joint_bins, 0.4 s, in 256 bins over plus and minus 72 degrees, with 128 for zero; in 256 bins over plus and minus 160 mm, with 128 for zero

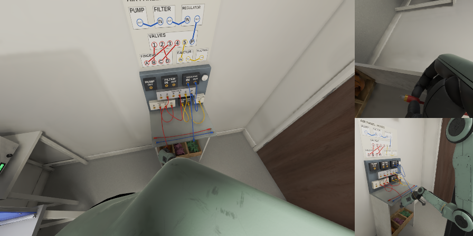R joints 78 -19 112 39 -56 -119, 261 -364 757, 6 -71 -70, 97 20 -12, 0, tips 22 42 128, 25 66 130, 9 54 76, -14 51 68. Torso joints 652. Base. Head -65 52. Camera 61 -68 1625, 26 -56 -79, -91 -42 0

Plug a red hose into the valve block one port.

127 137 143 116 104 184 0 128 128 128 128 128 128 128 128 128 128 128 128 128 128 128 128 128 128
